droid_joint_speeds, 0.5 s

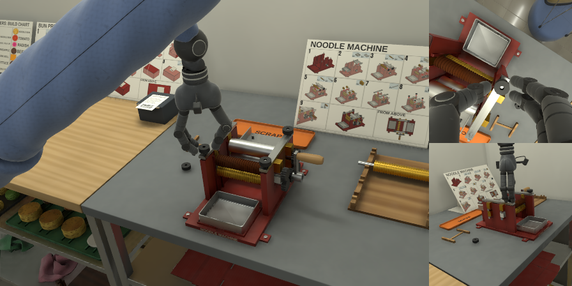R joints 14 125 -25 126 -63 21 36, 430 -649 188, 0 0 -100, 11 99 0, 33, tips 0 -28 177, 15 27 178, -15 27 178. Torso joints 660. Base. Camera -506 -666 760, 85 -1 -52, -7 -99 -11

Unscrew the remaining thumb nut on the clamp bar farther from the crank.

[0.09, -0.09, 0.02, 0.01, -0.13, -0.03, 1.77, 0.79, 0.000, 0.000, 0.000, 0.000, 0.000, 0.000, 0.000, 0.000, 0.000, 0.001, 0.000, 0.000, 0.000]
